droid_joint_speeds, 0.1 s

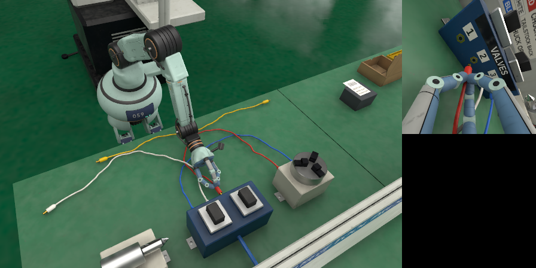R joints -12 45 114 14 -60 56, 638 88 49, 95 -1 -30, 13 -87 47, 1, tips 0 -11 146, 4 2 145, -9 6 147. Torso joints 263. Base. Camera 1093 -252 951, -58 34 -74, 48 88 3

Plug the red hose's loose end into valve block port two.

[-0.02, 0.05, -0.05, 0.06, -0.06, -0.01, 1.00, 0.000, 0.000, 0.000, 0.000, 0.000, 0.000, 0.000, 0.000, 0.000, 0.000, 0.000, 0.000, 0.00]
